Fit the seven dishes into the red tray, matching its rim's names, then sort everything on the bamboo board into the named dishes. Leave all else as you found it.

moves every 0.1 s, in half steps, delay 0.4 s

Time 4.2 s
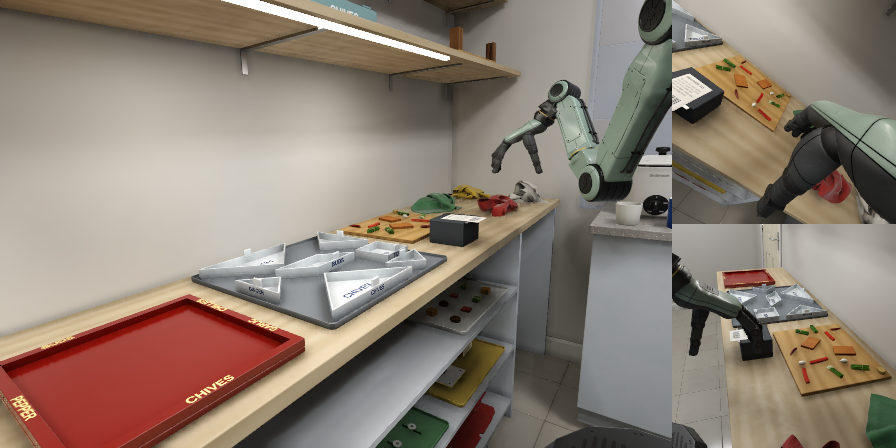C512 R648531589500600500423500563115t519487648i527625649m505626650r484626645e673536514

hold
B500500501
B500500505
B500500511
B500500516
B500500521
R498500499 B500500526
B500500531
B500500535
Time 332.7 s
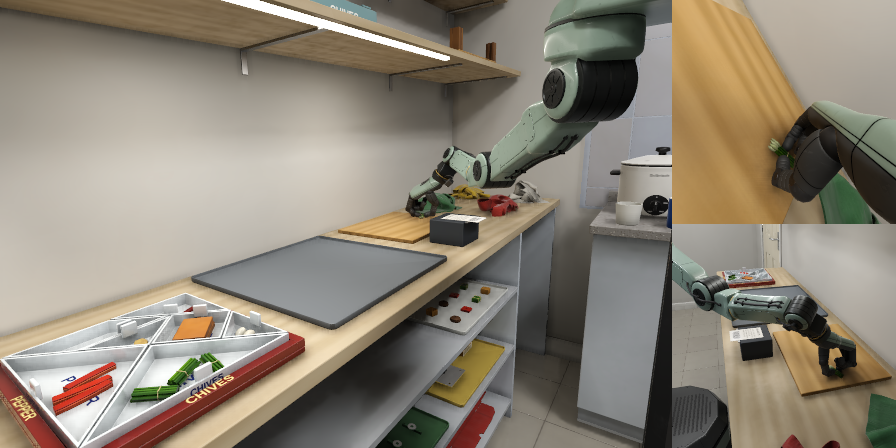C512 R578578632509597523407500537002t522540629i524570630m507552589r487549580e605525527

R501488498m500500496r500500497
R500478500i500498499m500500496r500500497
R498474499m500501497r500501497
R498478499m500501499r500501499
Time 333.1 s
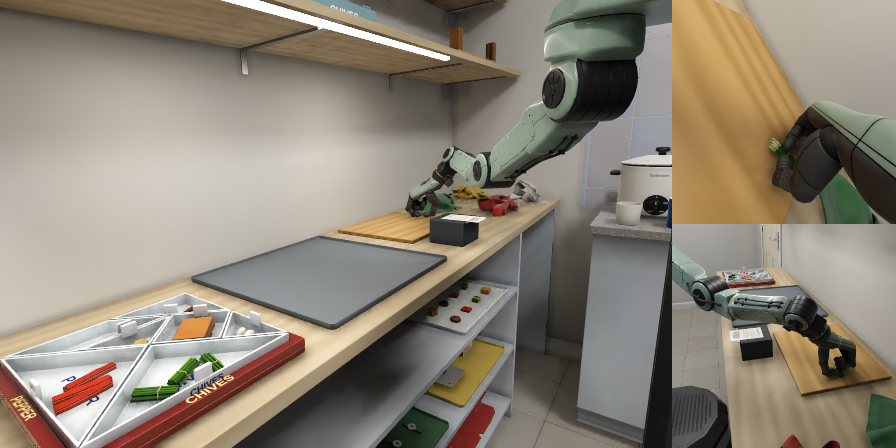C512 R578578632509597523407500537001t522541628i524570630m508552586r487549576e605525527

R499486502
Rt500502500m500500501
R500498500
hold
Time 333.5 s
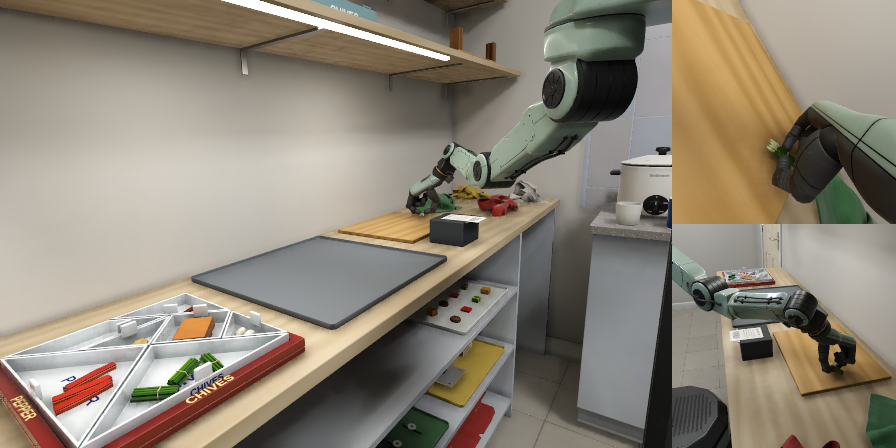C512 R578574632509597523407500537001t522541628i524569630m508552581r487549573e605525527

hold
hold
R503500500
R504500501
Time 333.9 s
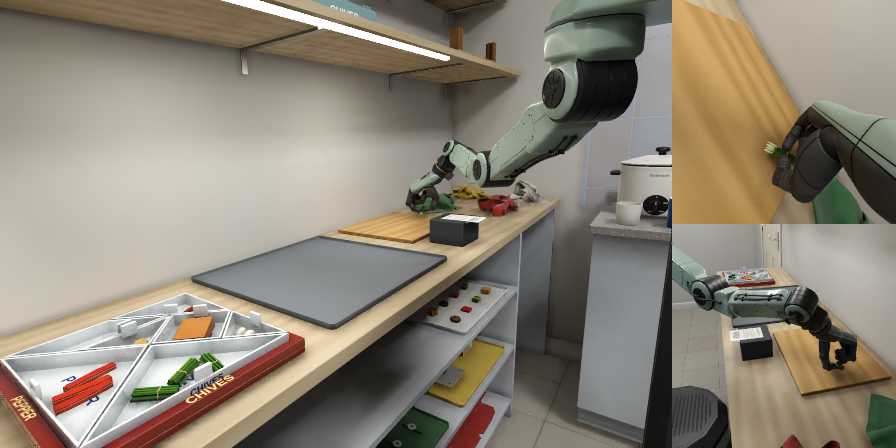C512 R578573632509597522407500537001t522541628i524569630m508553581r487550572e605525527

hold
hold
hold
R490478493499500502500
R476458483
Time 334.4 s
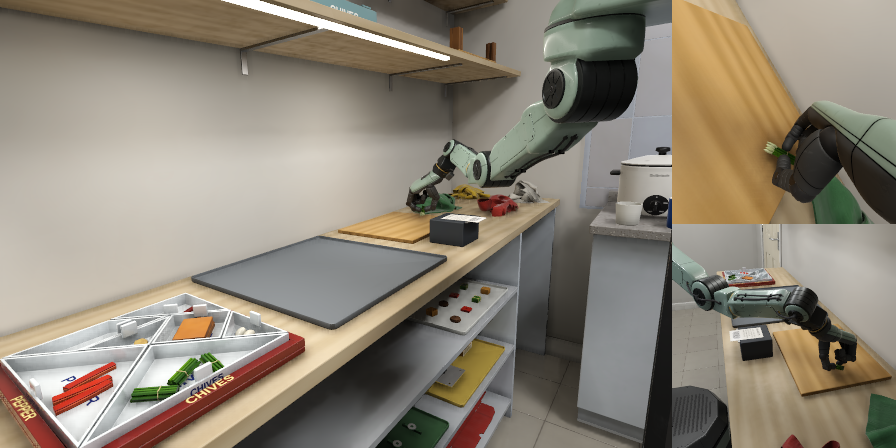C512 R578573632509597523407500537001t522541628i524569630m508553581r487550572e605525527

R447452465497500500500
R419460448496502502500
R402470441496502502500
R397480434494502501500t501502499i500497499
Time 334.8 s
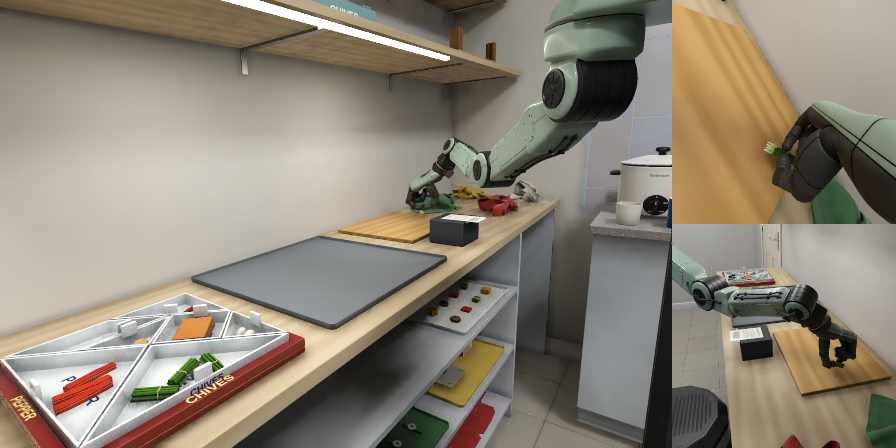C512 R577569631508597522407500537001t522541628i524569630m508553581r487550572e605525527

R392486431492502501500
R393490429492502501500t501503499m500500499r500500499
R393490429493502503500m500500498
R392490431495502504500r500501498
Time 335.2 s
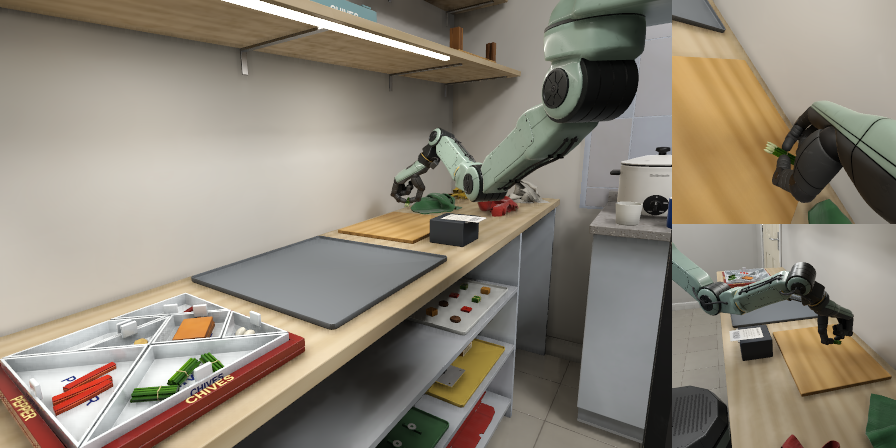C512 R562562621508598521407499538001t522541628i524569630m508553581r487550572e597533522

R394490432493502503500i501496499
R394490432493502503500
R395490430493502503500
R395490430493500503500
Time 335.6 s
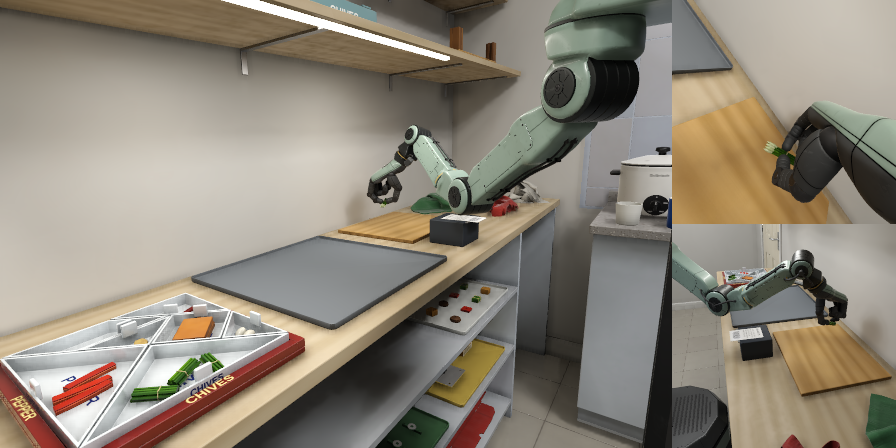C512 R539559606507598516408500540001t523541628i524569630m508553581r487550572e585540515

R396490432495500504500
R397490427495502504500
R399492424493502503500
R402492421495502504500
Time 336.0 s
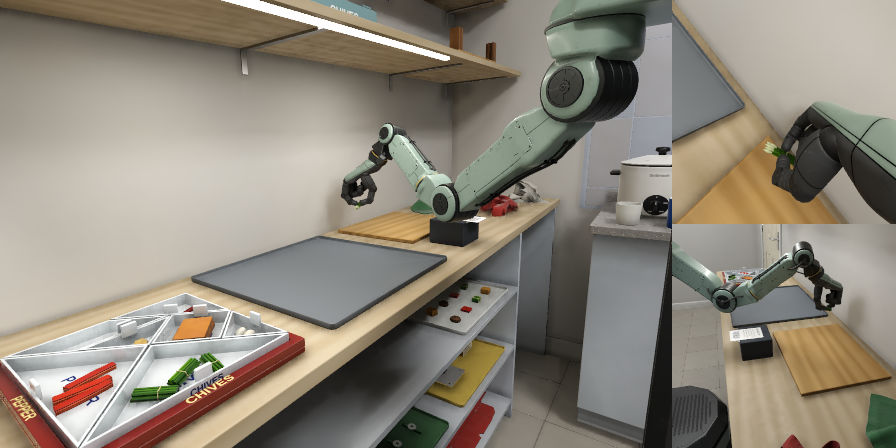C512 R512557588505599511409500542000t523541629i525568631m508553580r487551570e573543508

R406492419495502504500
R408494415
R410494412495500504500
R411496410495500504500
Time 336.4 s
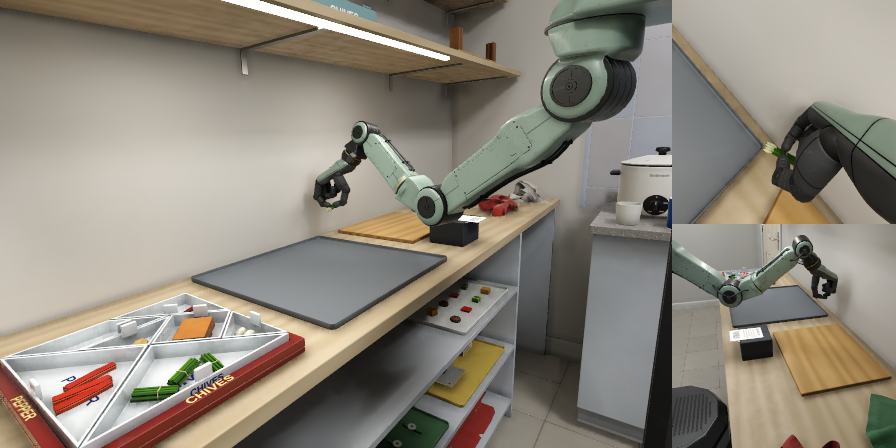C512 R489555571503600506410500543000t523541629i525568631m508553580r487551570e561543502

R415498408495502504500
R418500405493502503500
R423500401493500503500
R425500398495500504500
